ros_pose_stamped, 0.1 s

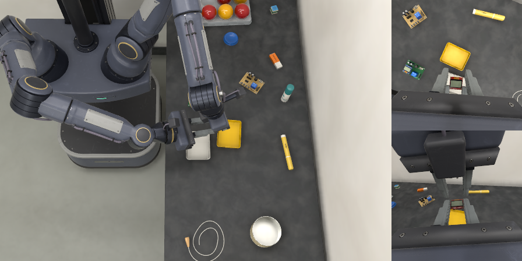R 351 434 938, -25 93 -26, 97 26 -1, 27. L 340 469 950, -8 29 -95, 97 26 0, 34. Camera 833 345 2182, -35 3 -94, 1 100 3
right_pose: {position: {x: 0.3507, y: 0.4339, z: 0.9377}, orientation: {x: -0.485, y: -0.629, z: -0.367, w: 0.484}}
right_gripper: {position: 0.0268}
left_pose: {position: {x: 0.3404, y: 0.4694, z: 0.9500}, orientation: {x: -0.601, y: -0.784, z: -0.092, w: 0.123}}
left_gripper: {position: 0.0338}

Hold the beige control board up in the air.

right_pose: {position: {x: 0.3505, y: 0.4339, z: 0.9378}, orientation: {x: -0.484, y: -0.629, z: -0.368, w: 0.484}}
right_gripper: {position: 0.0124}
left_pose: {position: {x: 0.3297, y: 0.4987, z: 0.9660}, orientation: {x: -0.584, y: -0.798, z: -0.089, w: 0.121}}
left_gripper: {position: 0.0248}
